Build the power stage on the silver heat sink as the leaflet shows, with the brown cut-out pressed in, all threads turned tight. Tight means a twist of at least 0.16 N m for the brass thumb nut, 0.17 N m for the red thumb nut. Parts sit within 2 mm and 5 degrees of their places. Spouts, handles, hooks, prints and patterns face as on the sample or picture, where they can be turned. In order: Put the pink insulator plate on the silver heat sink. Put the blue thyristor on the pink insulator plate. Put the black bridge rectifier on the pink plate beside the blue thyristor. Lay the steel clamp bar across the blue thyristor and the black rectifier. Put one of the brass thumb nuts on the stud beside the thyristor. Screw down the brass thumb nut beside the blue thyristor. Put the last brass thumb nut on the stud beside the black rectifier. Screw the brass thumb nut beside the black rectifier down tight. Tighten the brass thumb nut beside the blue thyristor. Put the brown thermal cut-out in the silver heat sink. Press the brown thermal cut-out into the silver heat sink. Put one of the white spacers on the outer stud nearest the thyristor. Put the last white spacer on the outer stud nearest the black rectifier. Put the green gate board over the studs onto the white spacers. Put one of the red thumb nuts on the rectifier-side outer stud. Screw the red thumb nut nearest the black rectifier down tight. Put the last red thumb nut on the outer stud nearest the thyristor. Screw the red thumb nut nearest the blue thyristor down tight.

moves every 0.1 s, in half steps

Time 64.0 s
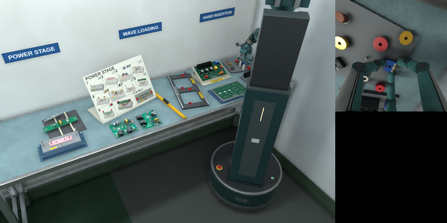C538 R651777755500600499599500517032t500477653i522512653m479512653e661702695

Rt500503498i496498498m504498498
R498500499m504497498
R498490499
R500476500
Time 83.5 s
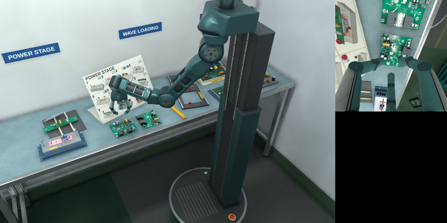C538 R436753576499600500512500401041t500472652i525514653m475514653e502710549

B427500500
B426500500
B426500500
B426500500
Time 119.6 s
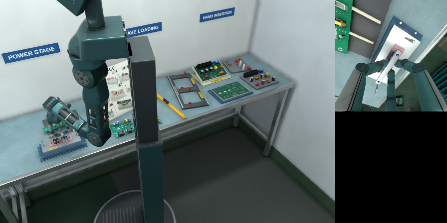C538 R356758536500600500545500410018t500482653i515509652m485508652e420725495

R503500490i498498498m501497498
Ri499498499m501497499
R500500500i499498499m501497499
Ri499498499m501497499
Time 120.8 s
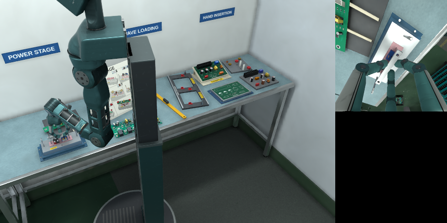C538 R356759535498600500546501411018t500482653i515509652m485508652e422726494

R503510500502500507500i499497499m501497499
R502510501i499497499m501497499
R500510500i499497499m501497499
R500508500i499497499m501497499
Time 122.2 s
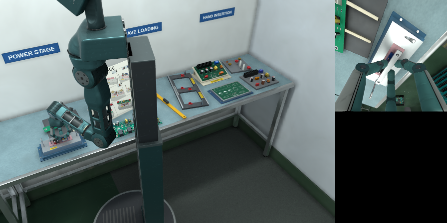C538 R357763535495600501545503411018t500482653i515509652m486508651e425726493

Ri499497499m501497499
Ri499497499m501497499
Rt500503499i499498500m501498500
Rt500501500i500499500m500499500
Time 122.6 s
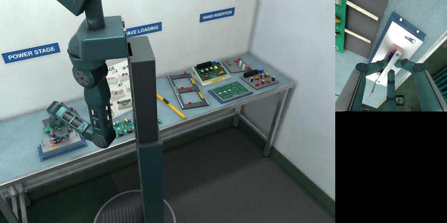C538 R357763535495600501545503411019t500482653i515509652m485509652e425726493

Rt500499500i501500500m499500500
Rt500499500i501501500
Rt500498500i502501500m498501500
Ri502501500
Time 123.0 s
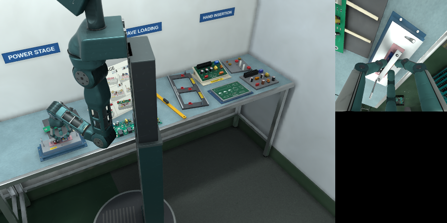C538 R357763535495600501545503411022t500480653i516509652m484509652e425726493

Ri502501500
Ri502501500
R500498500
R500490500
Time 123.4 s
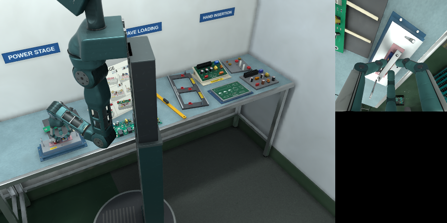C538 R357762535495600501545503411025t500479653i518510652m483510652e425726493

R499478502498500499500t500499499
R492464512498502496500m499501500
R486452525498504496500
R480446538498506496500
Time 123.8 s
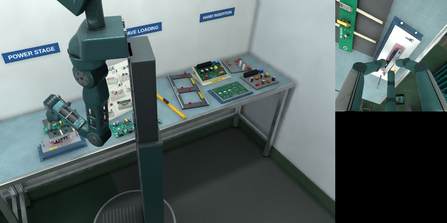C538 R355754538497600500544501410026t500478652i518511652m482510652e419725496

R478450544498508496500
R481462534500508494500
R489478522
R494490510
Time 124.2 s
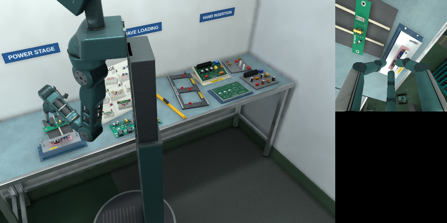C538 R352747545500600500540500408026t500478652i518511652m482510652e409724502

hold
hold
hold
R500500500
B495500502
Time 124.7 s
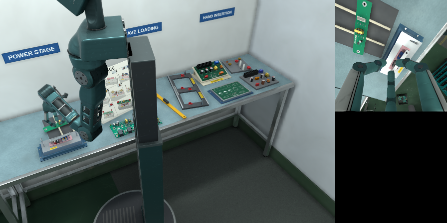C538 R351747545500600500540500408026t500478652i518511652m482510652e408723502

B487500505
B477500509
B468500513
B460499517
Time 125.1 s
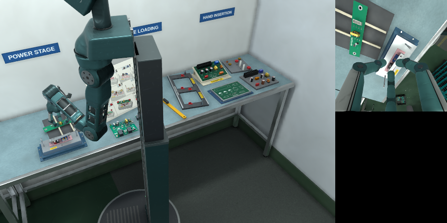C538 R358747545500600500542500409026t500478652i518511652m482510652e417723503

B452499520
B446499521
B440499523
B436498526
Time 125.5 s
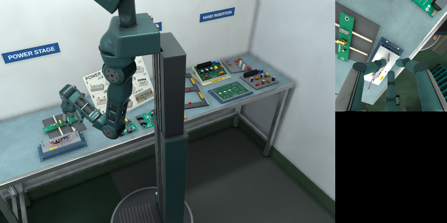C538 R375747544500600500547500412026t500478652i518511652m482510652e439723506

R503498500 B432498527
B430498527
B430498526
B432498527
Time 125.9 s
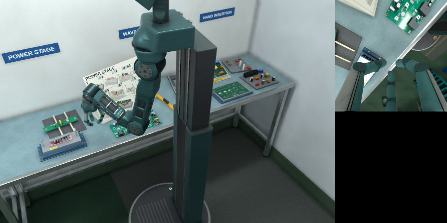C538 R404746545499600500555500416026t500478652i518511652m482510652e467723512

B434498526
B437498524
B441499522
B447499520
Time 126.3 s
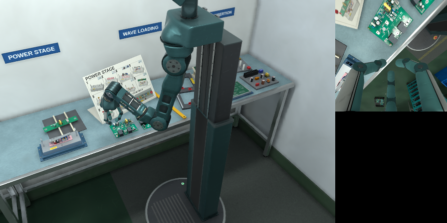C538 R427746548499600500561500421026t500478652i518511652m482510652e493724520

B454499518
R497502500 B462499515
B470499511
B479500508
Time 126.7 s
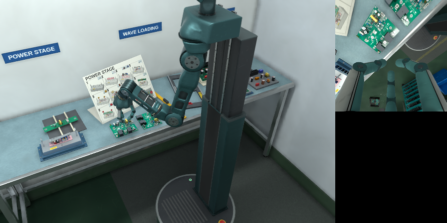C538 R442746550499600500565500424026t500478652i518511652m482510652e508724526

B489500503
B495500501
B494500501
B487500501
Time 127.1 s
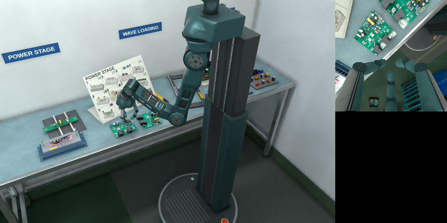C538 R445747551500600500565500424026t500478652i518511652m482510652e512724528

B479500501
B471500500
B464500499
B458500499
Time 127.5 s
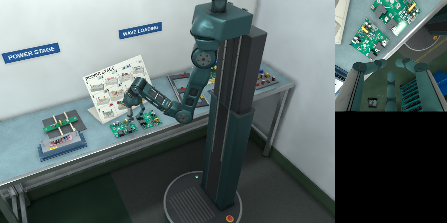C538 R455747557500600500565500424026t500478652i518511652m482510652e522723533

B452500499
B446500499
B441500499
B437500499
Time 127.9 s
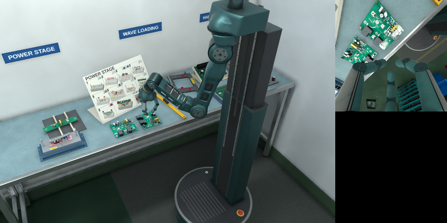C538 R472747566500600500565500424026t500478652i518511652m482510652e542724544

B434500499
B431500499
B430500500
B428500500
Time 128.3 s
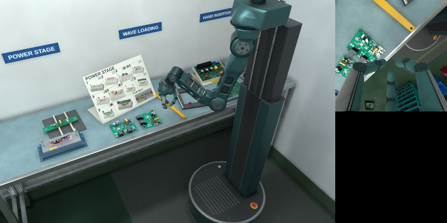C538 R501747582500600500565500424026t500478652i518511652m482510652e568724557

B428500500
B428500499
B430500499
B432500499
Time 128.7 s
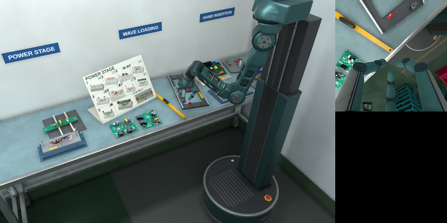C538 R529746596499600500565500424026t500478652i518511652m482510652e596724572

B434500500
B438500500
B443500500
B448500499
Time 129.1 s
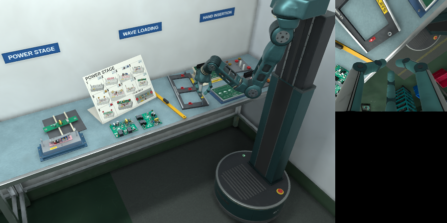C538 R551746607499600500565500424026t500478652i518511652m482510652e620724584

B453500499
B459500500
B466500500
B473500500
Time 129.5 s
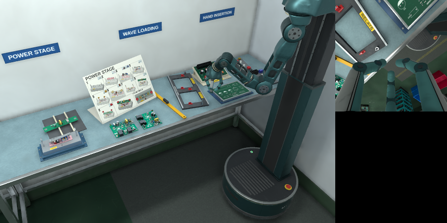C538 R568746617499600500565500424026t500478652i518511652m482510652e636724593

B480500500
B488500500
hold
B500500496
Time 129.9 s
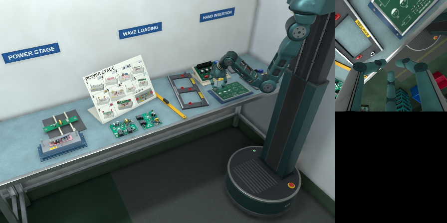C538 R575746620499600499565500424026t500478652i518511652m482510652e641724596

B502500487
B503500476
B505500466
B506500458
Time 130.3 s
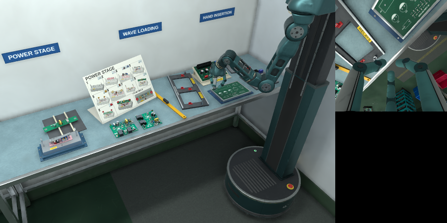C538 R575747626500600500560500420026t500478652i518511652m482510652e640724597

R500500503 B507500449
B508500442
B509499435
B510499429
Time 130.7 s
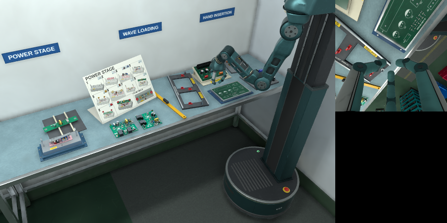C538 R577747642500600500545500411026t500478652i518511652m482510652e636724603

R502500501498502499500 B510499425
B511499422
R500500500500500500500 B511499420
B511499419
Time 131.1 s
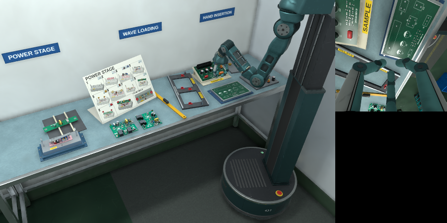C538 R585746663500600499523499403026t500478652i518511652m482510652e633723611

R500500500 B511499419
B511499421
B511499424
B510499428
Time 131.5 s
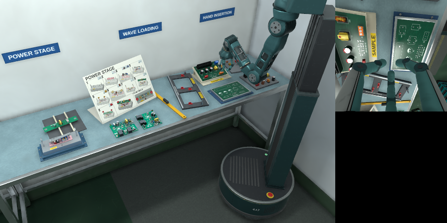C538 R598747681500600499499499400026t500478652i518511652m482510652e632723619

B509499433
B508499439
B508499446
B507499454
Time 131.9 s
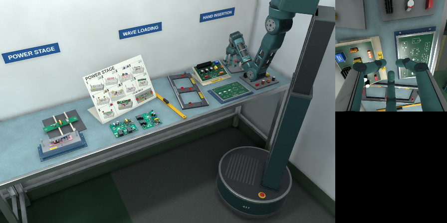C538 R611747693499600499480499402026t500478652i518511652m482510652e633723626

R498500499 B505500463
B503500472
B502500482
B501500491
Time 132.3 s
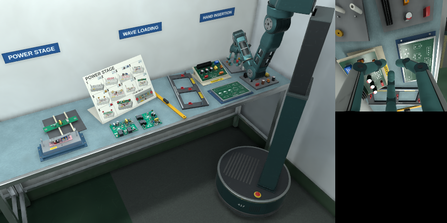C538 R618747698499600500472499404026t500478652i518511652m482510652e634723629

R498500499
hold
hold
hold
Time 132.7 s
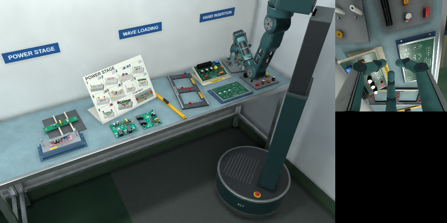C538 R618747698499600500471499404026t500478652i518511652m482510652e634723629

R502504510t500497500i503502500m497502500
R502508523
R503514542
R505520562
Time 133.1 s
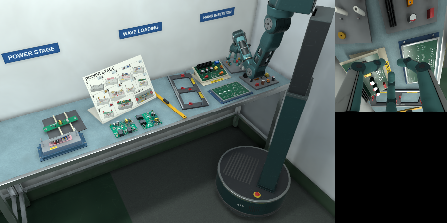C538 R618748703499600499471499404032t500475652i521512652m479512652e633723632

R508528583
R509534597501498498500
R510536606
R510536608503496500500
